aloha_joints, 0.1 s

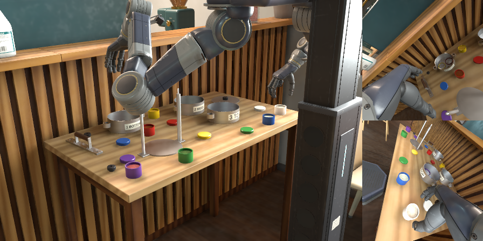R joints 96 43 -62 78 76 -101 -89, 334 -456 94, 0 1 -100, 49 87 0, 66, tips 15 6 124, 24 87 125, 6 87 125, -10 40 66, -21 39 59. L joints 57 61 -56 111 48 -98 29, 490 264 297, 0 0 -100, -100 0 0, 96, tips 15 12 123, 21 -106 124, 4 -106 125, -13 -107 122, -28 -104 102. Torso joints 623. Base. Camera -592 985 579, 70 -63 -34, -67 -74 -2
[0.990, 1.067, -0.969, 1.943, 0.831, -1.715, 0.501, 1.00, 0.015, 0.012, 0.123, 0.021, -0.106, 0.124, 0.004, -0.106, 0.125, -0.013, -0.107, 0.122, -0.028, -0.104, 0.102, 1.679, 0.752, -1.087, 1.362, 1.320, -1.756, -1.545, 0.69, 0.015, 0.006, 0.124, 0.024, 0.087, 0.125, 0.006, 0.087, 0.125, -0.010, 0.040, 0.066, -0.021, 0.039, 0.059, 0.623, 0.000, 0.000, 0.000]

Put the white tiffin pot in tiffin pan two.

[0.990, 1.067, -0.969, 1.943, 0.831, -1.715, 0.501, 1.00, 0.015, 0.012, 0.123, 0.021, -0.106, 0.124, 0.004, -0.106, 0.125, -0.013, -0.107, 0.122, -0.028, -0.104, 0.102, 1.681, 0.736, -1.096, 1.351, 1.301, -1.737, -1.565, 0.69, 0.015, 0.006, 0.124, 0.024, 0.087, 0.125, 0.006, 0.087, 0.125, -0.010, 0.040, 0.067, -0.021, 0.039, 0.059, 0.623, 0.000, 0.000, 0.000]
